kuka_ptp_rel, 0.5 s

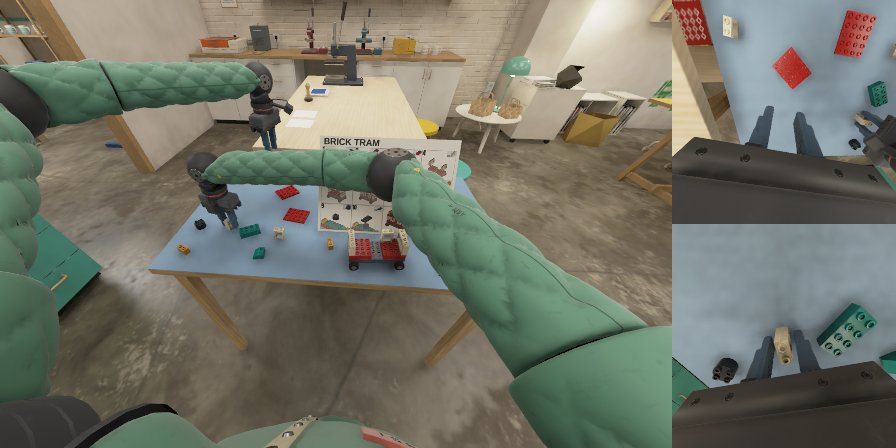R joints 85 -14 -95 72 -94 85 -81, 655 428 19, 0 0 -100, -20 -98 0, 29. L joints 108 45 -109 85 102 -85 -65, 890 329 182, 0 0 -100, -97 22 0, 29. Torso joints 558. Base. Head 6 43. Camera 147 16 541, 72 7 -69, 11 -99 0

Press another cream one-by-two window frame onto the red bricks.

R: PTP_REL {A1 0.25, A2 0.05, A3 0.21, A4 0.18, A5 0.17, A6 0.22, A7 0.10}
R: GRIP(0.0)
